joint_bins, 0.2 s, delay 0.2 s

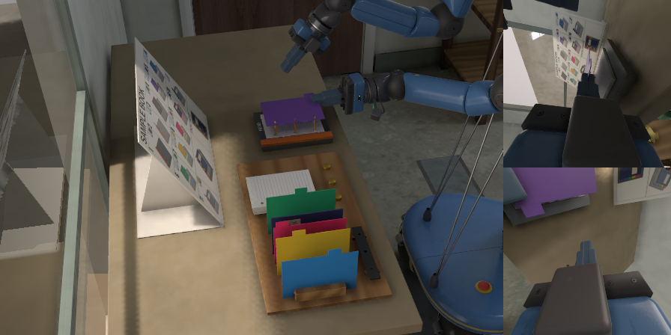R joints -5 7 110 0 -77 -86, 604 -168 108, 64 6 -77, 77 0 64, 0. L joints -51 8 70 -98 -58 14, 546 -63 62, 99 10 0, 0 0 -100, 0. Torso joints 658. Base. Camera 877 1413 1109, -8 -76 -64, -99 14 -5

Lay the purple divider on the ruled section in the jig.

128 128 128 128 128 128 0 128 129 123 126 127 132 0 128 128 128 128
